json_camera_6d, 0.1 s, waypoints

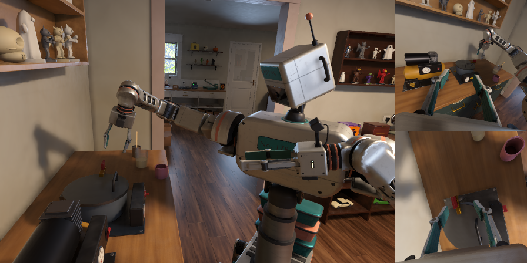R -369 66 1075, -34 85 41, 94 27 23, 73. L 139 77 639, -92 9 38, 36 -20 91, 69. Camera 1491, 5 -96 -28
{"right": {"position": [-0.369, 0.066, 1.075], "rotation": [-0.085, -0.457, 0.885, 0.936, 0.269, 0.228], "gripper": 0.073}, "left": {"position": [0.139, 0.077, 0.639], "rotation": [-0.155, -0.975, -0.158, 0.357, -0.204, 0.912], "gripper": 0.069}}

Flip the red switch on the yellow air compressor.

{"right": {"position": [-0.357, 0.062, 1.076], "rotation": [-0.078, -0.452, 0.889, 0.922, 0.305, 0.236], "gripper": 0.072}, "left": {"position": [0.087, 0.104, 0.647], "rotation": [-0.180, -0.970, -0.163, 0.329, -0.215, 0.919], "gripper": 0.052}}
